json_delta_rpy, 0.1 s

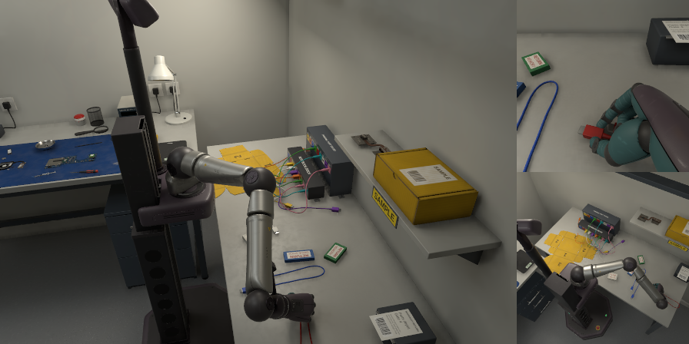R 369 -454 871, 13 60 -79, 98 -21 0, 4, tips 15 33 124, 16 60 126, 7 44 67, -10 40 59, -21 40 54. Base. Camera 146 -1200 1819, 13 84 -53, 98 -17 -4

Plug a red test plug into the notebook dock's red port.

{"arm": {"position": {"x": 0.0, "y": 0.0, "z": 1.9}, "grip": 0.00, "middle": {"middle_x": 0.1, "middle_y": 0.6, "middle_z": -1.3}, "ring": {"ring_x": 0.1, "ring_y": 0.9, "ring_z": -1.1}, "little": {"little_x": -0.3, "little_y": 1.1, "little_z": -1.1}}}
